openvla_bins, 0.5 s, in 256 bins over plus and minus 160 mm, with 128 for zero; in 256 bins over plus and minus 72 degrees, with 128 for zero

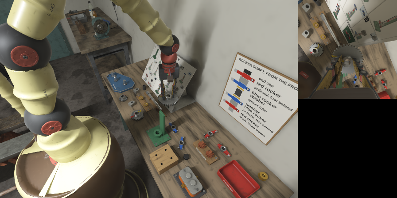R 103 -23 830, 7 71 70, 100 -7 -3, 34. Base. Camera 750, -7 -71 -70

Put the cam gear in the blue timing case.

60 79 176 128 133 133 43 128 128 128
